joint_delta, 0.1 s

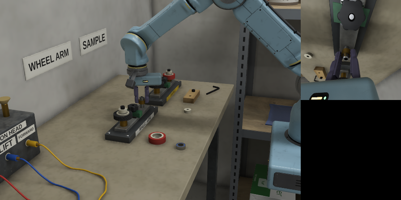R joints -20 40 -17 89 -3 62 51, 616 89 912, 1 0 -100, 94 35 0, 22. Torso joints 468. Camera 190 1119 1337, 33 -87 -36, -94 -34 -3

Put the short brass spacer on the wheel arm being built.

R502509503508511479503479
